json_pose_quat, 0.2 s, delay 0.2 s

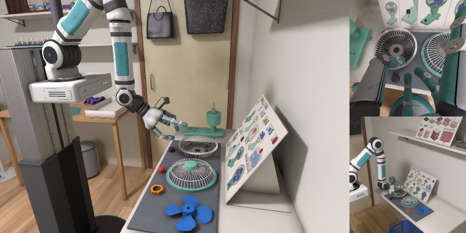R 523 -11 1030, 72 15 -68, -51 -55 -66, 30, tips 0 -23 146, 112 -36 130, 13 19 147, -13 19 147, -111 -36 131. Base. Camera 683 -852 1405, -17 93 -33, 99 16 -3
{"arm": {"position": [0.523, -0.011, 1.030], "rotation": [0.245, -0.822, 0.405, -0.316], "gripper": 0.030, "thumb": [0.000, -0.023, 0.146], "index": [0.112, -0.036, 0.130], "middle": [0.013, 0.019, 0.147], "ring": [-0.013, 0.019, 0.147], "little": [-0.111, -0.036, 0.131]}, "base": [0.000, 0.000, 0.000]}

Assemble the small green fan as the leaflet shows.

{"arm": {"position": [0.542, -0.006, 0.965], "thumb": [0.000, -0.023, 0.147], "index": [0.114, -0.037, 0.128], "little": [-0.113, -0.037, 0.129]}}
